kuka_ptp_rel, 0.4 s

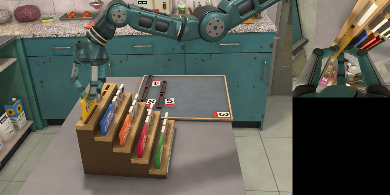R joints -29 56 53 0 -62 -156, 642 360 236, 2 31 -95, -98 -19 -8, 7, tips 0 -15 154, 9 5 151, -9 5 151. Torso joints 783. Base. Camera 179 1066 644, 34 -82 -46, -93 -35 -6

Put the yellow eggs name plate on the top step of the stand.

PTP_REL {A1 -0.10, A2 -0.76, A3 0.05, A4 -1.17, A5 0.71, A6 1.43}
GRIP(0.0)
